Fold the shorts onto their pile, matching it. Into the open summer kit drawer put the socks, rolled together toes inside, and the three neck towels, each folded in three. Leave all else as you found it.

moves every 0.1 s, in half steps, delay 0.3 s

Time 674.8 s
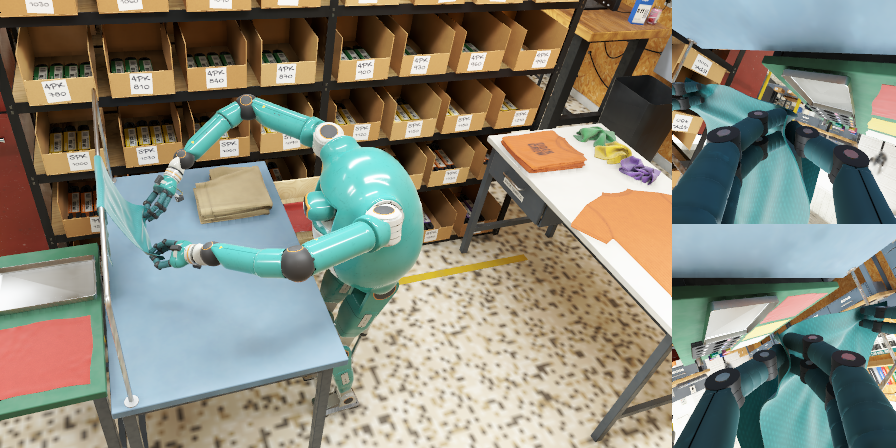C541 R374819616462542418577466446000t500496646i512507647m488505647e447766712 L392820571417542536478534409000t500507645i512495648m488496646e501767517

Le507534491
Le507536493
L500502502e507542493
Le507546495
Le508552497
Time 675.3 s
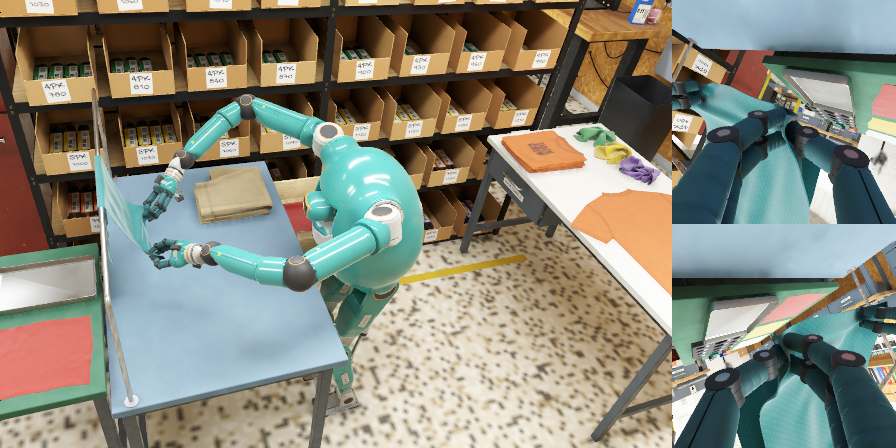C541 R374819616462542418577466446000t500496646i512507647m488505647e447766712 L392820571417542536478534409000t500507645i512495648m488496646e503776514

Le510554499
L500500502e508556503
Le507560507
Le509562511
L500498502e508562517
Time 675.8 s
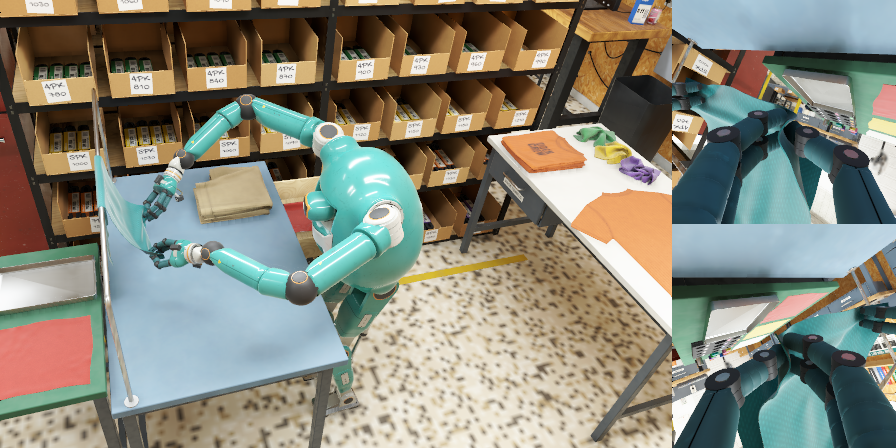C541 R374819616462543418577466446000t500496646i512507647m488505647e447767712 L392820571417543536478534409000t500507645i512495648m488496646e505789514

R502498500 L502498502e508560519
R517478508500500496500 L517480506502500496500e509532507
R537454514501500492500 L537456514505500493500e509498489
R546438518503500490500 L546438518505500493500e508476481
R550446518505498489500 L548444518503500490500e506474481
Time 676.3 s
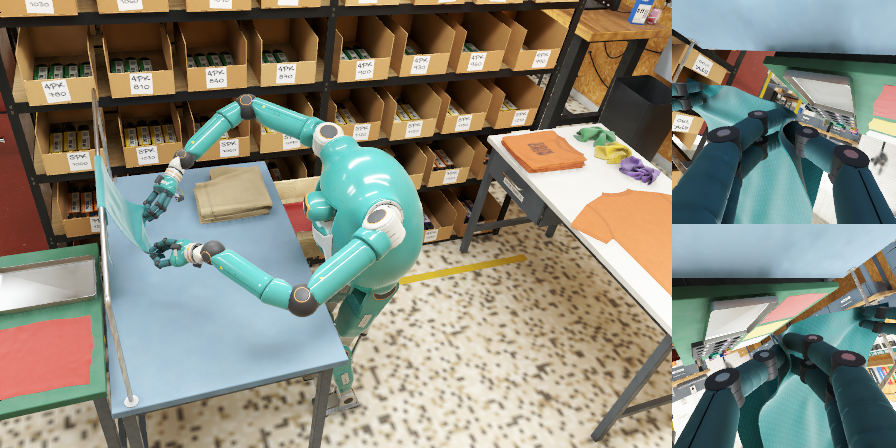C541 R376818617462543418577465446000t500496646i512507647m488505647e448764713 L393818571417543536479535409000t500507645i512495648m488496646e507803517

R546442518503498488500 L546442518505500489500
R546444518503498488500 L544444517505500489500
R546440518503498488500 L544442519505502491500
R542438517503500490500 L542438517503502492500
R535434512503500492500 L535434514503500494500
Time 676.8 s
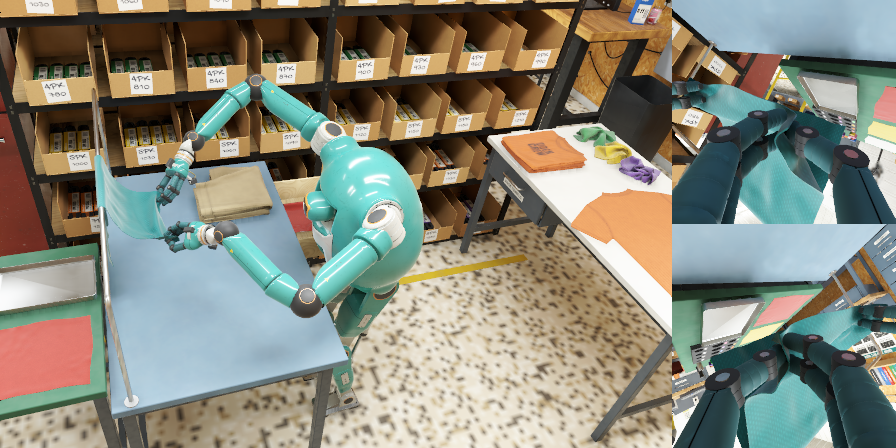C541 R387804621466548419574460446000t500496646i512507647m488505647e454749718 L405804576421548538482540410000t500507645i512495648m488496646e509798513

R527430509 L525428511502500496500
R523428509 L521426509500500496500
R521428509500498498500e532472516 L521426509
R521426509e528484519 L523426509500500498500
R521426509502500498500e526490521 L523426509
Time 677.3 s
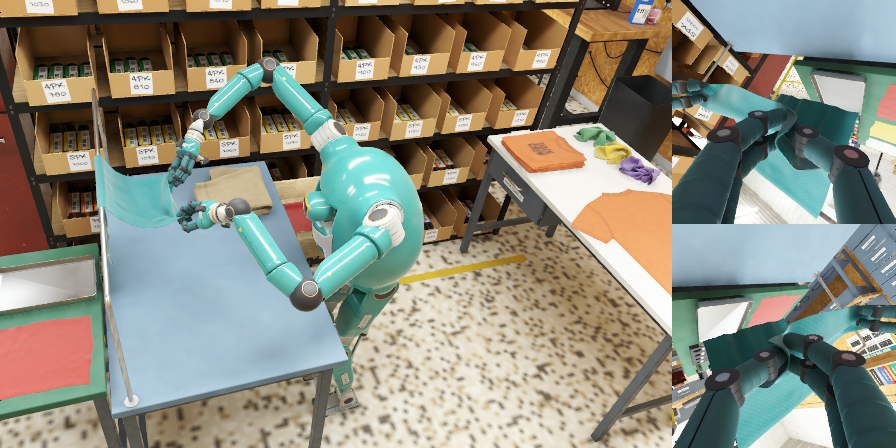C541 R398784625470551420572457445000t500496646i512507647m488505647e466731722 L415784580424552540484544412000t500507645i512495648m488496646e508786510

R523426509e524492519 L521428509500500498500
R521426509500500498500e522496519 L521426509
R521428509e516500516 L521426509500500498500
R521426507500500498500e514502516 L521424509
R519424506500500500500e509502511 L519424506
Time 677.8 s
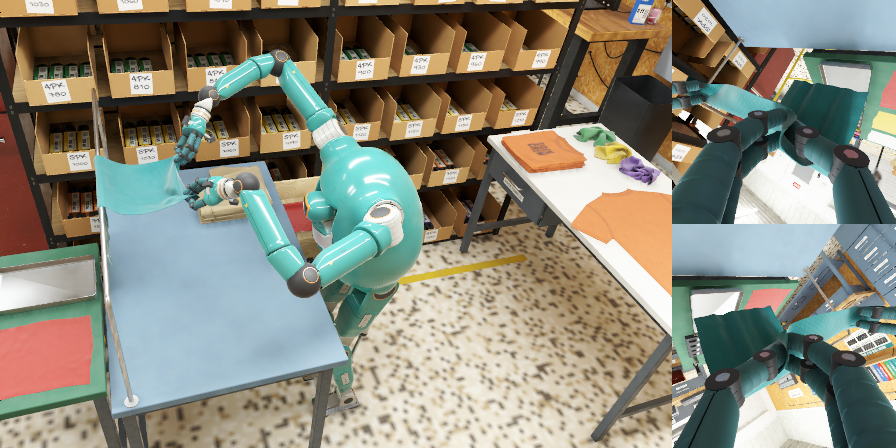C541 R404764627471552420571456445000t500496646i512507647m488505647e473728727 L421765582425553540484544412000t500507645i512495648m488496646e506773511

R513428506500500502500e503504506 L516428504500500502500
R508424503497500506500e500502502 L508424503499500506500
R502424500497500508500e500498498 L502426500497500508500
R502422498497500510500 L502420500497500510500
R502426498497500510500 L502426498497500510500
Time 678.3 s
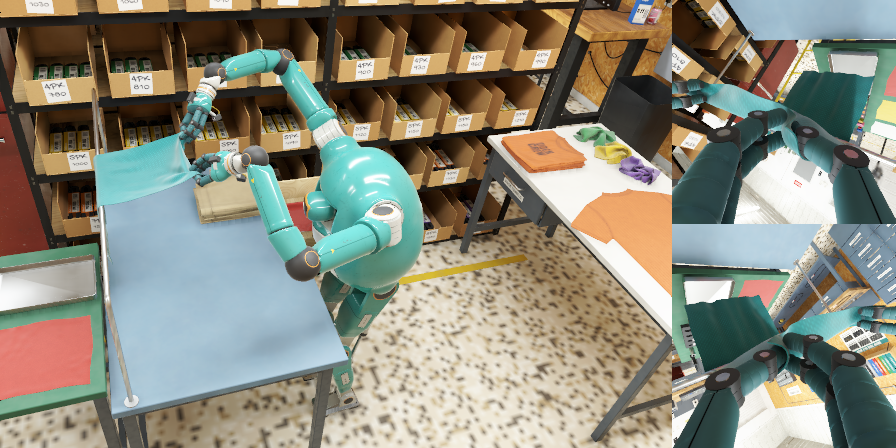C541 R408744629470551420572457445000t500496646i512507647m488505647e475729730 L425745584424552540484544412000t500507645i512495648m488496646e504761514

R502422498495500509500 L502422498497500510500
R502422498497500510500 L502422500497498510500
R500424498497500510500 L500422500495498509500
R500422500497500510500 L500422500495500509500
R500424498495500509500 L502422498497500512500
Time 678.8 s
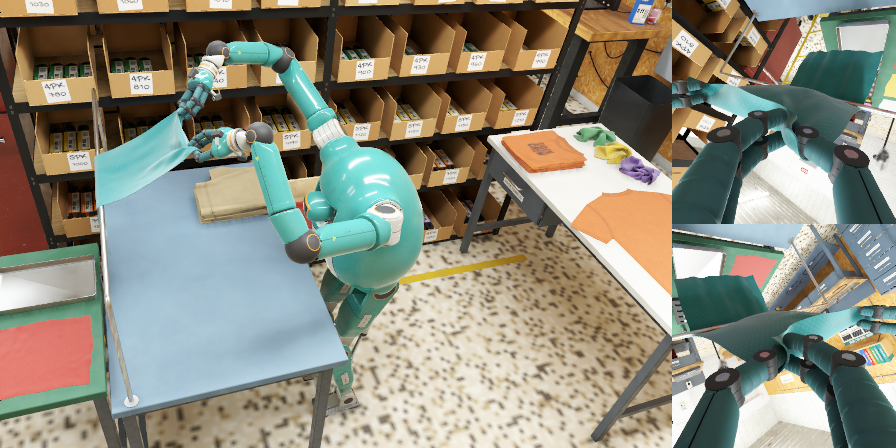C541 R409723629466546418575461447000t500496646i512507647m488505647e476725727 L426723584420546538480539410000t500507645i512495648m488496646e504749519

R500424498495500511500 L502424498496500514500
R500424496494500513500 L500424498494500513500
R500424498494500515500 L500424496494500513500
R500424496494500515500e493488477 L500424496494498515500
R500424496494500513500e489488473 L502424496494498515500
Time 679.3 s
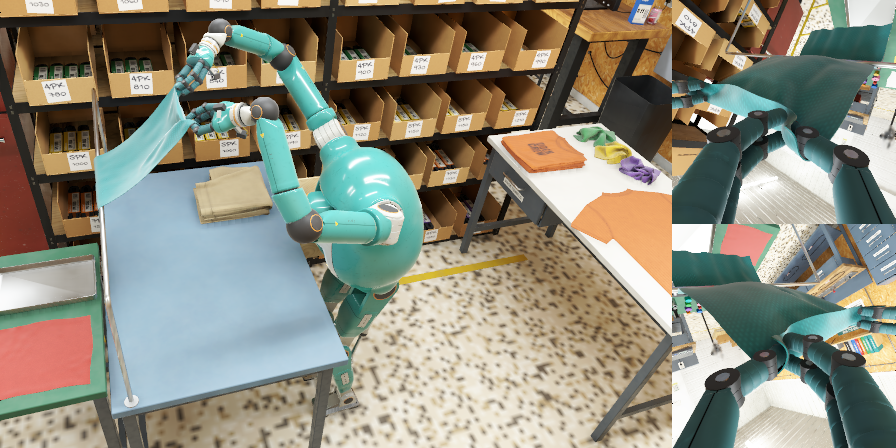C541 R409704628462540416579466448000t500496646i512507647m488505647e476721723 L426705583416540537476534409000t500507645i512495648m488496646e504740524

R506428497494500513500 L510426497494500515500
R519430494494500515500 L521428496494500515500
R531432494494502517500e507488491 L531432494494500517500
R537436494494502517500e507492495 L537436494496500518500
R527460497 L527460495
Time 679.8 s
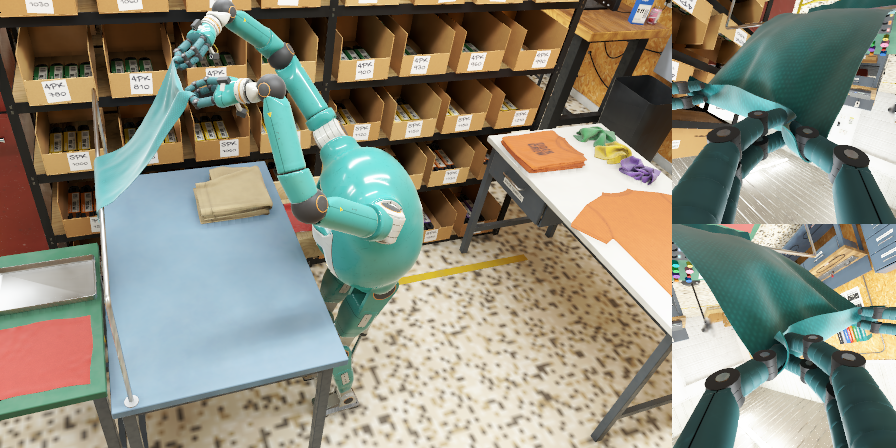C541 R411682627458529414583475450000t500496646i512507647m488505647e475715715 L428682582411530534472525407000t500507645i512495648m488496646e507727532

R510484499498500504500 L510484499498500504500
hold
hold
hold
hold
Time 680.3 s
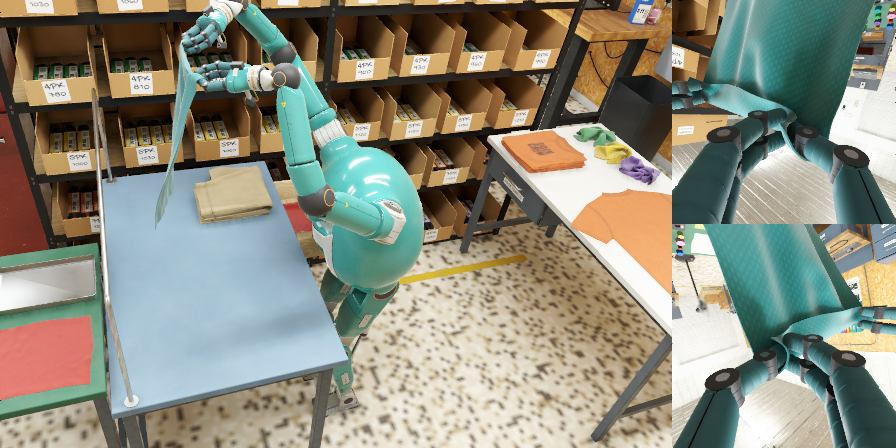C541 R416673626455523414584480450000t500496646i512507647m488505647e476714714 L433673582409524534470520407000t500507645i512495648m488496646e510724532

hold
R502500500 L502500500
hold
hold
hold
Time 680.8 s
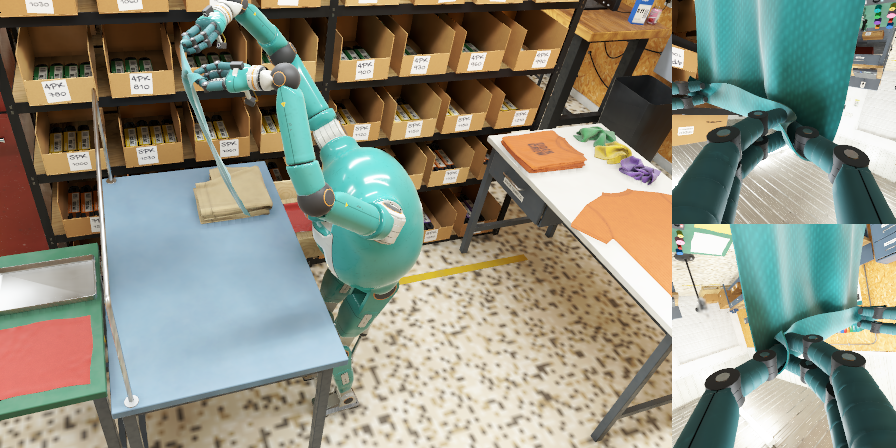C541 R416673626455523414584480450000t500496646i512507647m488505647e476714714 L433673582409524534470520407000t500507645i512495648m488496646e510724532

E501501
E514509
E537521
E555531
E554531
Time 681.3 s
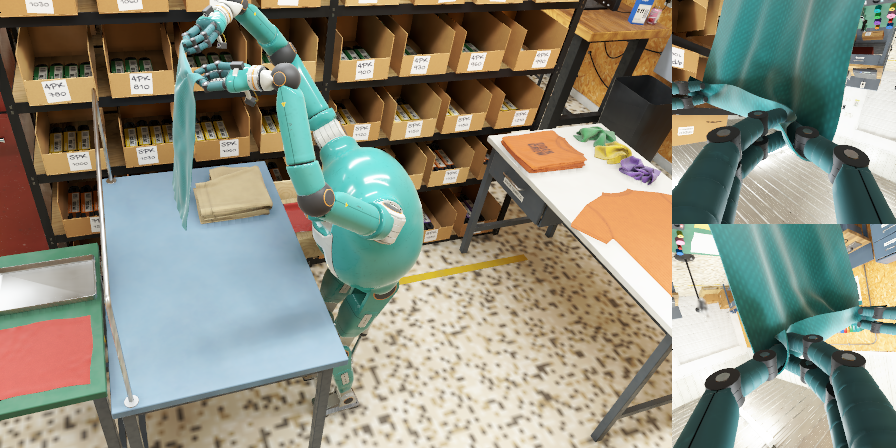C541 R416673626455523414584480450000t500496646i512507647m488505647e476714714 L433673582409524534470520407000t500507645i512495648m488496646e510724532

hold
hold
hold
hold
hold
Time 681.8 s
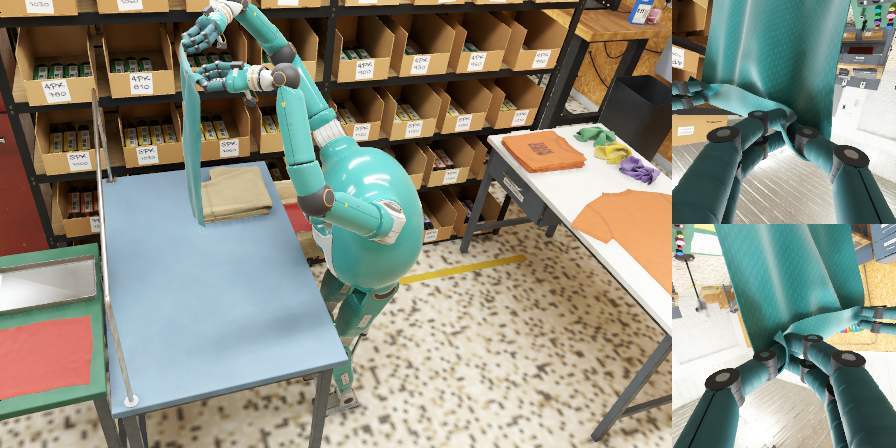C541 R416673626455523414584480450000t500496646i512507647m488505647e476714714 L433673582409524534470520407000t500507645i512495648m488496646e510724532

hold
hold
hold
hold
hold
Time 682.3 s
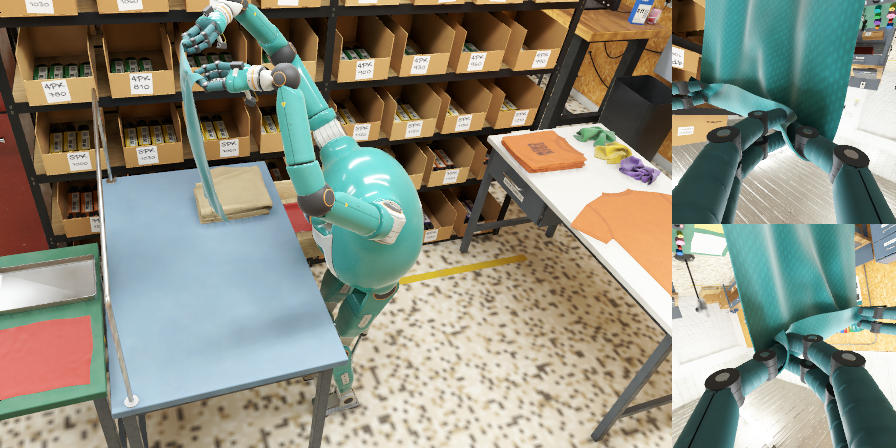C541 R416673626455523414584480450000t500496646i512507647m488505647e476714714 L433673582409524534470520407000t500507645i512495648m488496646e510724532

hold
hold
hold
hold
hold
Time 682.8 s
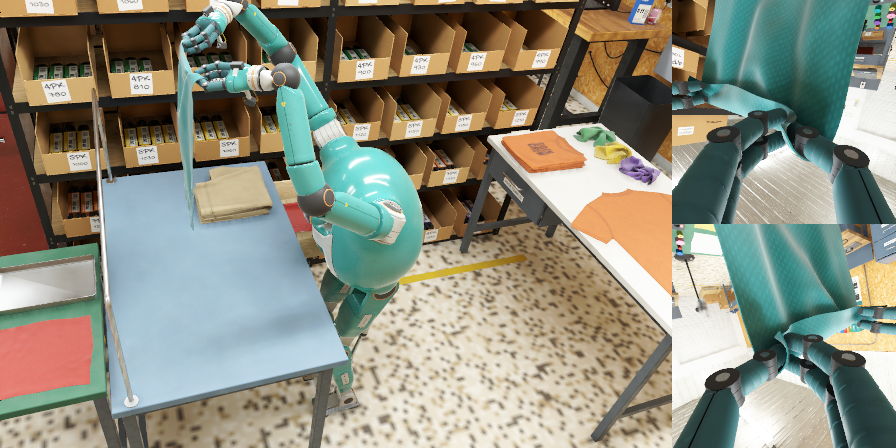C541 R416673626455523414584480450000t500496646i512507647m488505647e476714714 L433673582409524534470520407000t500507645i512495648m488496646e510724532

hold
hold
hold
hold
hold
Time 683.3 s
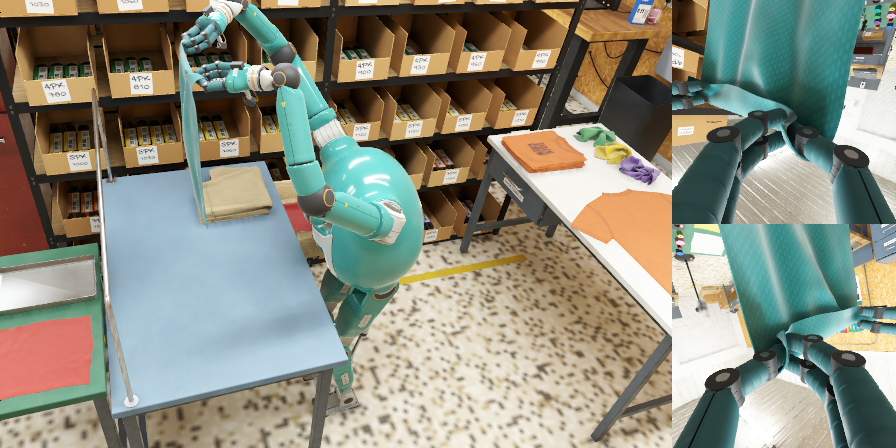C541 R416673626455523414584480450000t500496646i512507647m488505647e476714714 L433673582409524534470520407000t500507645i512495648m488496646e510724532

hold
hold
hold
hold
hold
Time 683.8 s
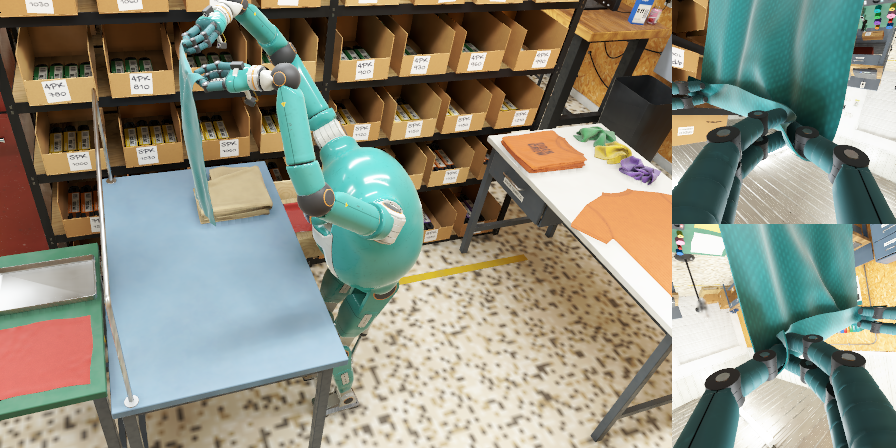C541 R416673626455523414584480450000t500496646i512507647m488505647e476714714 L433673582409524534470520407000t500507645i512495648m488496646e510724532

hold
hold
hold
hold
hold
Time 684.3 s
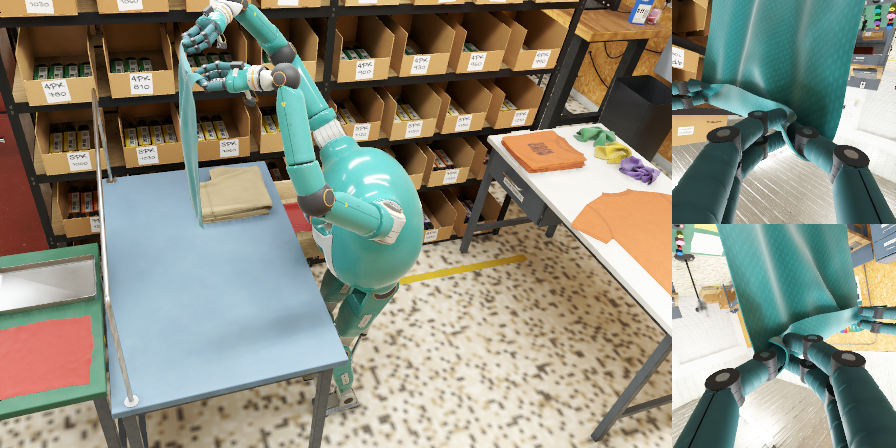C541 R416673626455523414584480450000t500496646i512507647m488505647e476714714 L433673582409524534470520407000t500507645i512495648m488496646e510724532

hold
hold
hold
hold
hold
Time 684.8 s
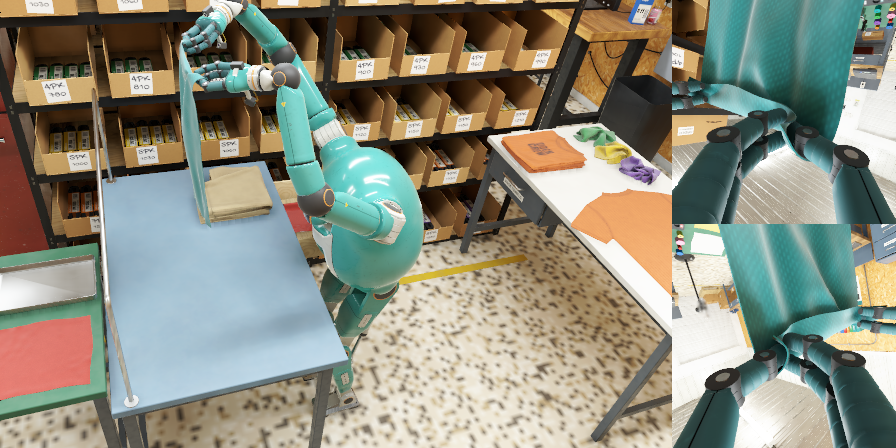C541 R416673626455523414584480450000t500496646i512507647m488505647e476714714 L433673582409524534470520407000t500507645i512495648m488496646e510724532

hold
hold
E500510
E500534
E500562
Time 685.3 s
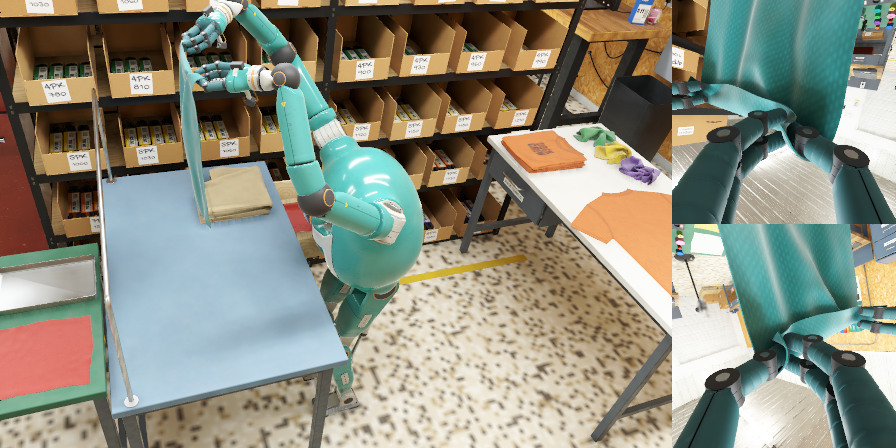C541 R416673626455523414584480450000t500496646i512507647m488505647e476714714 L433673582409524534470520407000t500507645i512495648m488496646e510724532

E500580
E500575
E500551
hold
hold
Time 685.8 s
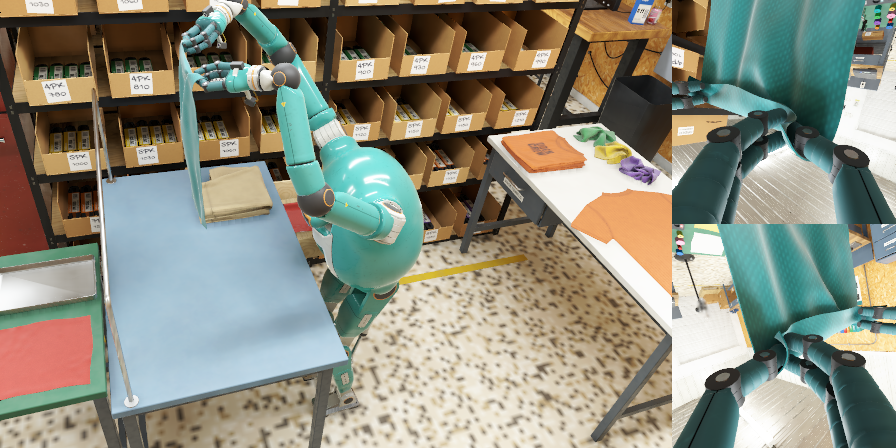C541 R416673626455523414584480450000t500496646i512507647m488505647e476714714 L433673582409524534470520407000t500507645i512495648m488496646e510724532

hold
hold
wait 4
R488516491501500498500 L489516489501500498500e502508488
R477532483501500496500 L475534480501500496500
R468542477 L469542475501500496500
